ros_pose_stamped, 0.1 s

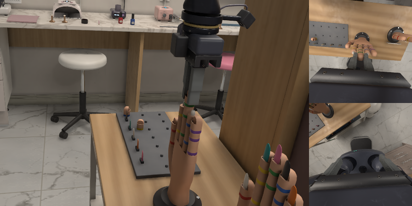R 287 -2 444, 0 0 -100, 0 -100 0, 110. L 535 268 248, 0 0 -100, 40 -91 0, 18. Camera 552 -333 493, -12 90 -41, 98 18 9
right_pose: {position: {x: 0.2868, y: -0.0021, z: 0.4436}, orientation: {x: 1.000, y: 0.000, z: -0.001, w: 0.001}}
right_gripper: {position: 0.1100}
left_pose: {position: {x: 0.5354, y: 0.2681, z: 0.2475}, orientation: {x: 0.978, y: 0.206, z: 0.001, w: 0.002}}
left_gripper: {position: 0.0184}

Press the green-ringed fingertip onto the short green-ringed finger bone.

right_pose: {position: {x: 0.2871, y: -0.0020, z: 0.4432}, orientation: {x: 1.000, y: 0.000, z: -0.001, w: 0.000}}
left_pose: {position: {x: 0.5354, y: 0.2680, z: 0.2477}, orientation: {x: 0.978, y: 0.206, z: 0.001, w: 0.002}}
left_gripper: {position: 0.0284}
